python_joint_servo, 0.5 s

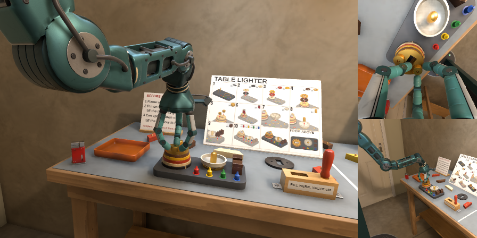R joints 34 23 78 15 -68 155, 492 -251 88, -6 1 -100, -98 18 6, 28, tips 0 -23 152, 19 11 152, -19 11 152. Torso joints 832. Base. Camera -83 -226 300, 97 -5 -24, -4 -100 4
arm.servo_j([0.594, 0.403, 1.362, 0.263, -1.179, 2.703])
arm.gripper.move(0.028)
arm.move_thumb(0.000, -0.023, 0.152)
arm.move_index(0.019, 0.011, 0.152)
arm.move_middle(-0.019, 0.011, 0.152)
torso.move(0.832)
base.move(0.000, 0.000, 0.000)

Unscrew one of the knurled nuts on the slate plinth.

arm.servo_j([0.593, 0.402, 1.361, 0.263, -1.175, 2.702])
arm.gripper.move(0.021)
arm.move_thumb(0.000, -0.018, 0.152)
arm.move_index(0.015, 0.009, 0.152)
arm.move_middle(-0.016, 0.009, 0.152)
